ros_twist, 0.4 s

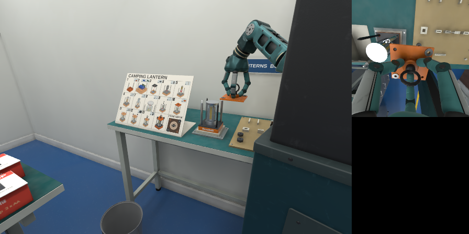R 284 374 196, 0 -1 -100, -17 -98 1, 32, tips 0 -24 152, 21 12 152, -21 12 152. Base. Camera -408 41 370, 66 66 -35, 70 -72 -2

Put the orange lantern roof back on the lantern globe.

twist: {linear: {x: -0.035, y: 0.192, z: 0.001}, angular: {x: 0.00, y: 0.00, z: 0.00}}
gripper: {position: 0.017}
thumb: {thumb_x: 0.000, thumb_y: 0.000, thumb_z: 0.000}
index: {index_x: 0.000, index_y: 0.000, index_z: 0.000}
middle: {middle_x: 0.000, middle_y: 0.000, middle_z: 0.000}
cmd_vel: {linear: {x: 0.000, y: 0.000}, angular: {z: 0.000}}
